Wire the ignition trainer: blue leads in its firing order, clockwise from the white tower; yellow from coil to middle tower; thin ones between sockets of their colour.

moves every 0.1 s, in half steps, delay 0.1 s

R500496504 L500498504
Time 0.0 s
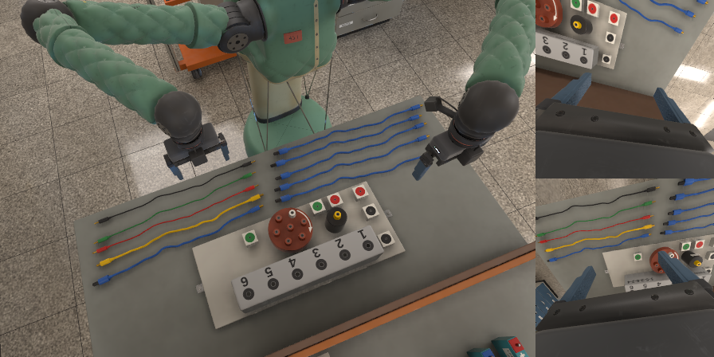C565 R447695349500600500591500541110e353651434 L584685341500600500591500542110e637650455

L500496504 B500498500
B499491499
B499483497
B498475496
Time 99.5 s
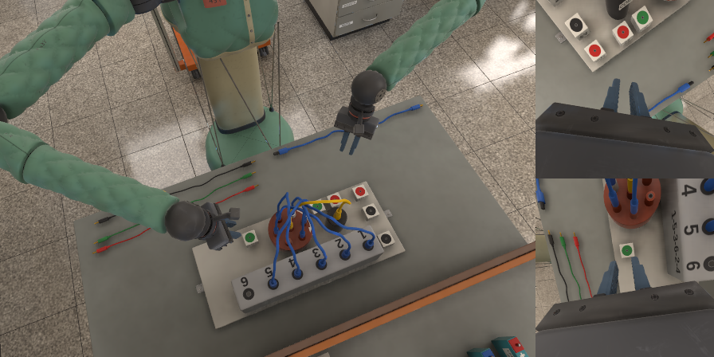C565 R462737324536592516541500409024e330651362 L546740385485594470411501546018e639660489

R505508578490508525506e537464486 L581512577527520484509e511490543
R509510582490508527500e553466478 L583514579527520482500e507492542
R514510583490508529500e566466474 L583514577527522480500e509494540
R518510585490508529500e584466468 L583514577527522480500e503498538
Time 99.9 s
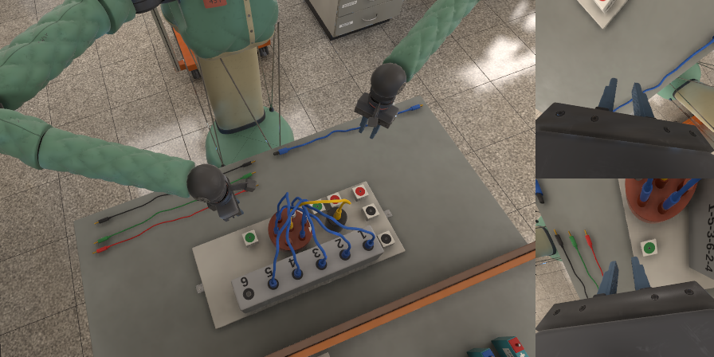C565 R464740341519598507535500406030e335643360 L563744402494599491420500560027e641658503

R522512589490506531500e600464465 L585514577527520478500e502498536
R528512586490504533500e618468464 L583514573524520476500e504500528
R532512590490504533500e636472465 L583514571522522474500e502500530
R536512590490504533500e646476468 L581514569522522474500e500502528
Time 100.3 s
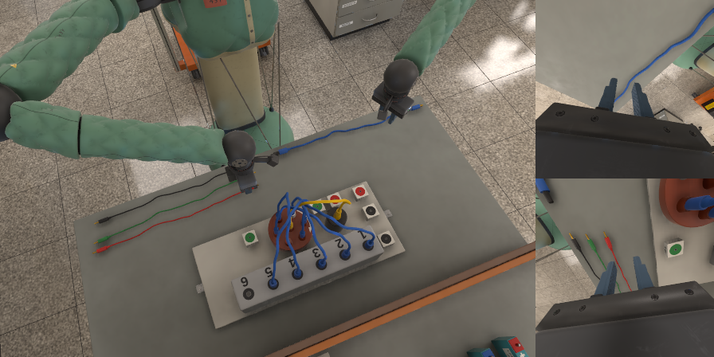C565 R469743360495600498531500405030e354634354 L582747418509599509430500572027e643657514

R538514590490502533500e661484475 L579514569522522474500e502504526
R544516587490500533500e669492483 L574514563520520475500e501504520
R548518587490498535500e680504490 L572514559520520473500
R549520581490496533500e679508502 L564514552518520471500
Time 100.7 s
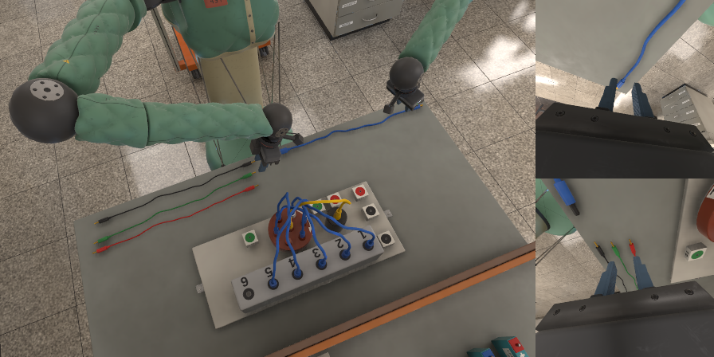C565 R479747379471595490530500405030e388629349 L599751432529593521442500582027e643658523

R549522579490496533500 L557516546516522471500
R549526577490496533500 L549518541516522471500
R547528567490496533500 L538518534514520473500
R537528552490496529500 L526516522510518475500
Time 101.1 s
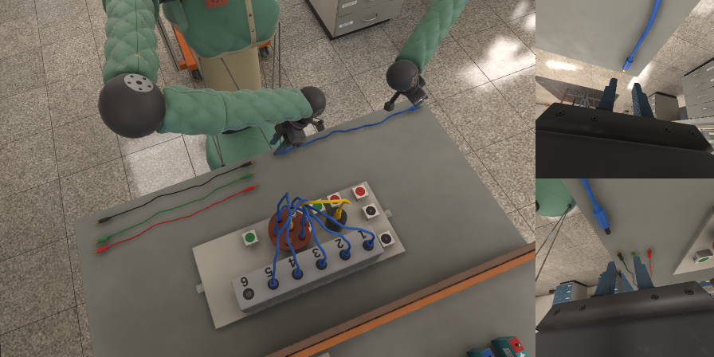C565 R490752396448584482533500406030e425631352 L611755442551582525456500590027e643659527

R526526536490498525500 L513514513509514477500
R513520521493500518500 L502510506507512484500
R505518512495500512500 L498506502505508488500
R498510504496500506500 L496500500502504494500
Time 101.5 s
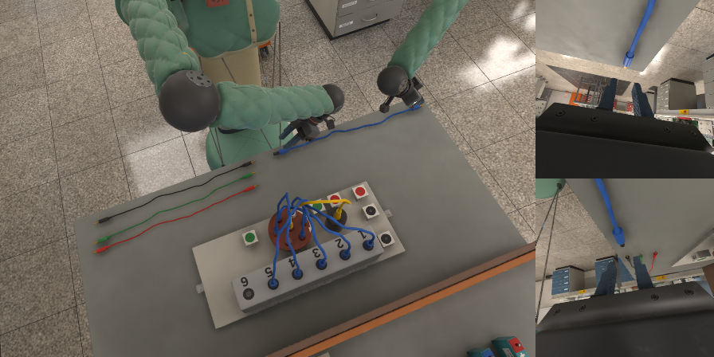C565 R496758402435572477534500406030e449638359 L614759444565572524466500594027e643661523

hold
L498498504
hold
hold
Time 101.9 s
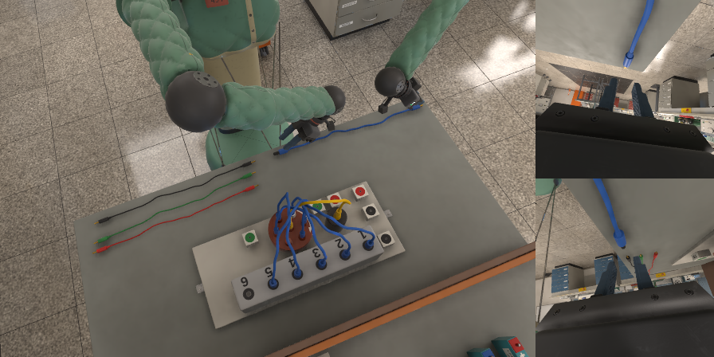C565 R495759403433571476534500406030e452640360 L614759444566571523467500594027e643661522

hold
R496498500 L496496500
R494498498
L496496500
hold
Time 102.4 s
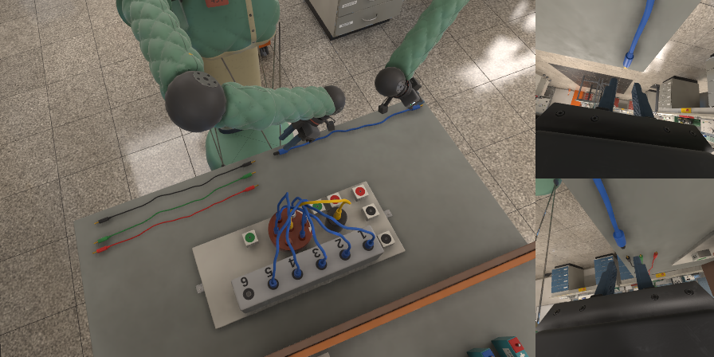C565 R495759402434571476534500406030e452640360 L614759444566571524467500594027e643661522

R498498502
hold
R498506502500502500500 L498504500
R496520502 L498518500
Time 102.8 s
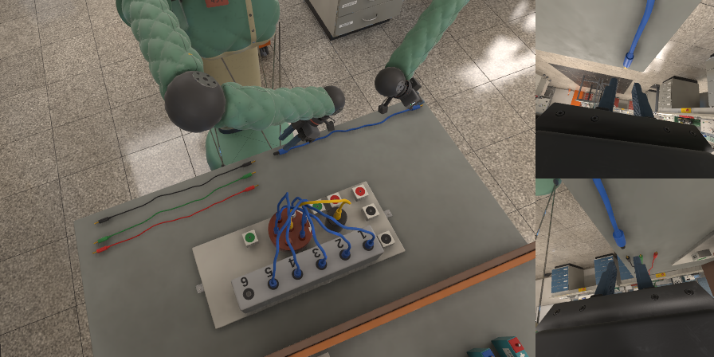C565 R495759402433571476534500406030e452640360 L614759444566571523467500594027e643661522

R494532502 L498530498
R496536502 L498536498
R496534502e518530505 L498534500e496508470
R496528502 L498526502e498502472
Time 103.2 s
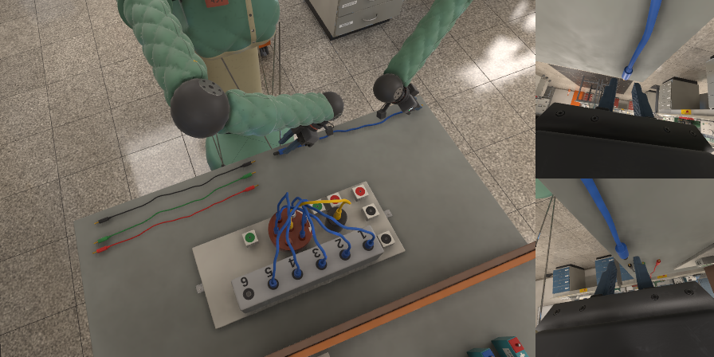C565 R495767403433570476533500406030e453645359 L614767444566571524467500594027e643663518

R498522502 L496520502e499510482
R496518502e504518500 L496516502e499518490
R498510500e508512501 L498508502e500516494
R498502500500500500500e506510502 L498500500
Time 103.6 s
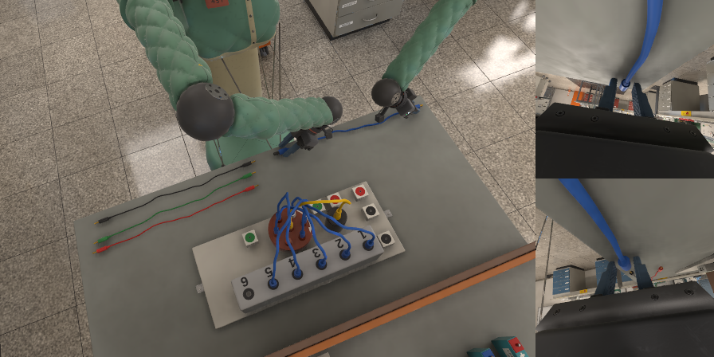C565 R495772403433571476533500406030e455649360 L614772444566571524467500594027e643665515

hold
hold
R498498500500500500470 L498498500500502500473
hold
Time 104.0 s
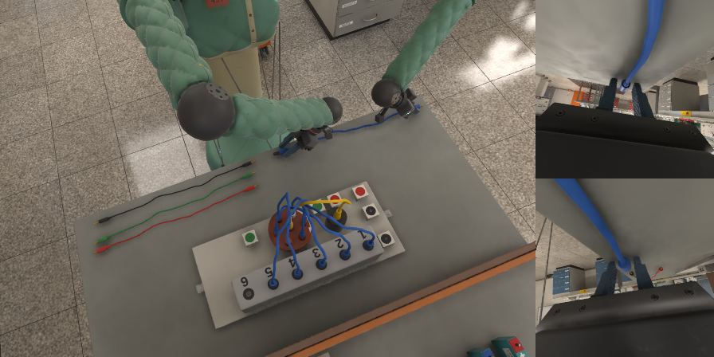C565 R495772403433571477533500406030e455649360 L614772444567571524467500594027e643666516

hold
R496498502
hold
hold
hold
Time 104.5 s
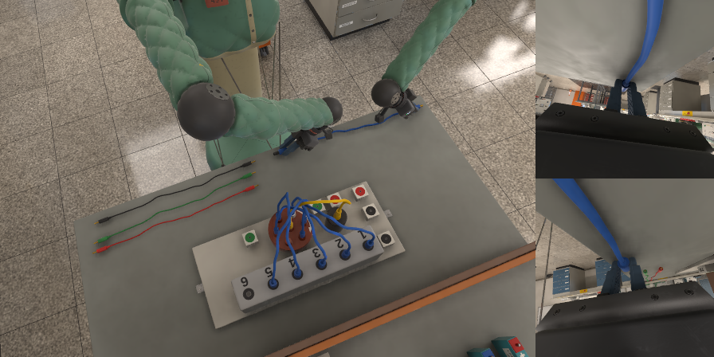C565 R495772403433570476533500406016e455649360 L614772444567571523467500595011e643666516

hold
R498464498502500496500 L494484502498492506500
R495430490503500490500 L492468503495484512500
R491402479505502486500 L482452499491476517500
R486388467505504486500 L470446494489472519500
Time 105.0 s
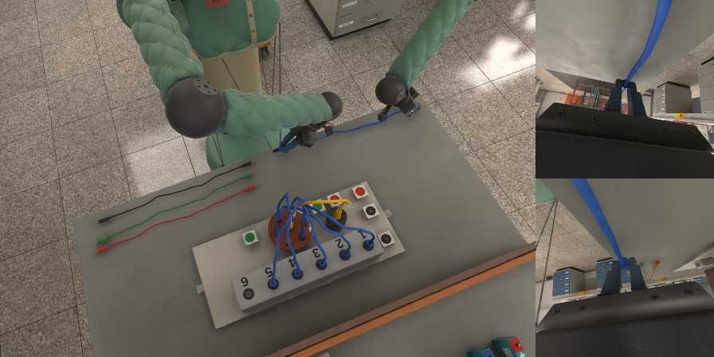C565 R495762401437574478533500406016e451643359 L614768444560575526460500592011e643665519

R481384451505504484500 L455442487487468521500e500484506
R478390441507504482500 L443446484487466523500e502484496
R474402434507504482500 L430450479487464521500e501488484
R469410430507504482500 L422452473485462519500
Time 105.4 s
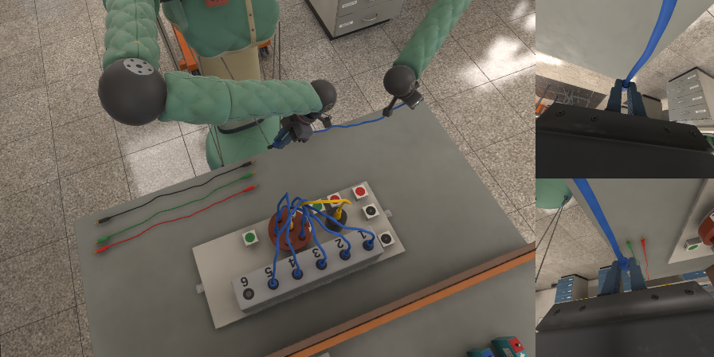C565 R491738390447583483531500405016e428625354 L603756441541586531439500579011e643662523

R465418426505502482500 L412454468483462517500
R461428426505502482500 L404458466483460515500
R457438427505502482500e386484504 L397462463485460513500e496488440
R455446425505500482500e386492506 L395464459485462511500e493486430
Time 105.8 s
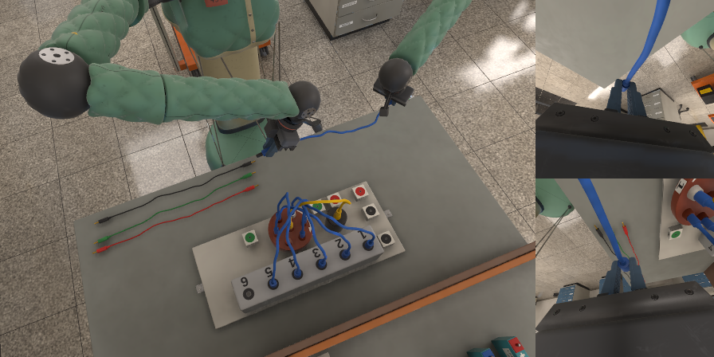C565 R484722373459590488529500404016e399615353 L584747433521594529418500558011e643661517

R449456423505498480500e388504507 L393464455485460509500e491490422
R447462423505498480500e390512509 L391468451484458507500e488494417
R443468422507496482500e392522511 L388470447484458505500e484496407
R441474420507496482500e397528513 L388472445484458505500e479496401
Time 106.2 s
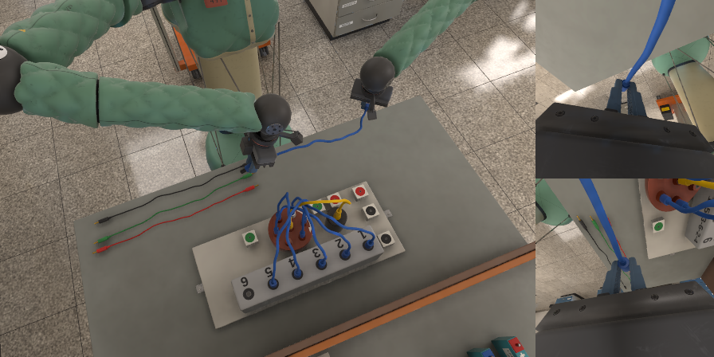C565 R473713356473596492530500405016e373614355 L561740422507597522405500530011e641658502

R439480420507496480500e403534514 L392474441486458503500e473494398
R441486424505494480500e411536516 L400476440488458501500e469496396
R439490424505494480500e415542518 L400476436490456501500e461496392
R439494424507494482500e423542519 L404478436490456501500e459496390
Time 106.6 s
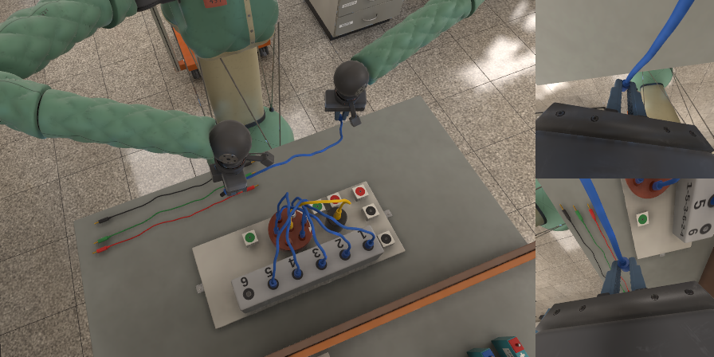C565 R460709338487599496534500406016e349620360 L538735409500599513400501498011e636656481

R439498428507494482500e435544516 L409480434490456499500e451496397
R441500428507494482500e443544516 L413482432490456499500e447496397
R443504432507492482500e453542513 L415484431492456499500e443498400
R445504431507492482500e463540510 L419484429492456497500e437498400
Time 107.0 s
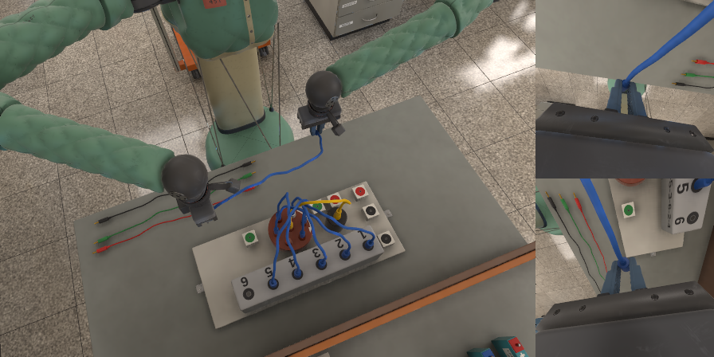C565 R447710322501600501538501408016e332628365 L518732394498600507406500466011e626654458

R450506435507494484500e472538506 L425486429490458495500e436496408
R452506437507494484500e480538503 L427488427490456495500e432496410
R456508441507492484500e488534499 L433490426490456495500e428496419
R460508443507492484500 L435492426489458493500e426496419
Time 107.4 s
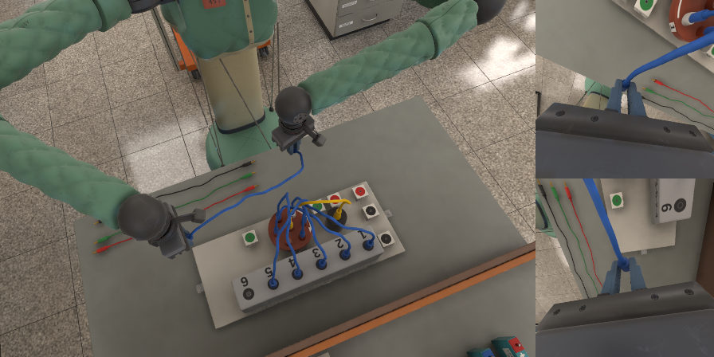C565 R436712307514599508544501410016e322636369 L501729377501600500422501437011e612652438

R464508444507494484500 L439492424489460489500e416492417
R468512448507494484500 L443496424487460487500
R473512452507492486500 L445498423487460483500
R477510453507492486500 L449498425487462481500
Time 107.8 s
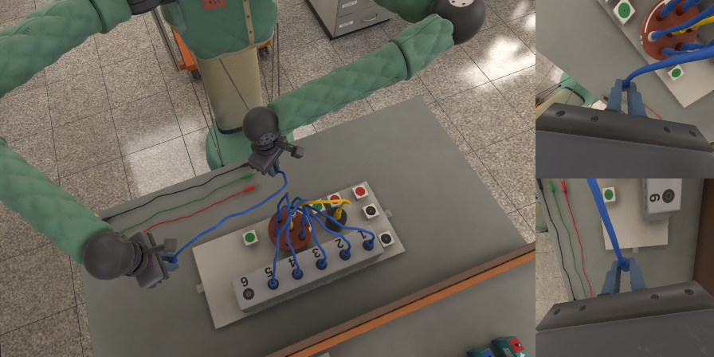C565 R428715294526595515549500413016e319642370 L488729359511599494446501416011e595649421

R483512459507494486500 L453500425487464479500
R487512461507494486500 L457504425488466475500
R494512466507494487500 L459506427490468471500
R502510470509496487500 L463506428490468471500
